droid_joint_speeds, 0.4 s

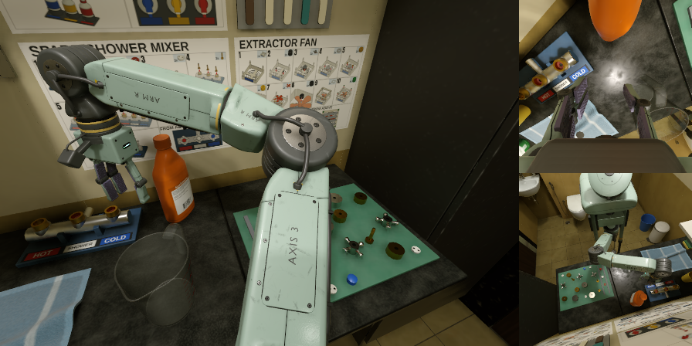R joints 32 117 -75 92 -62 102 -84, 680 167 176, 1 0 -100, -50 -87 0, 60. Torso joints 601. Base. Head -13 34. Camera 242 -21 488, 80 -19 -56, -23 -97 0

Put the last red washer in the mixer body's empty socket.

[0.67, 0.02, 0.25, 0.34, 0.15, 0.03, 0.42, 0.50, 0.000, 0.000, 0.000, 0.000, 0.00, 0.00]
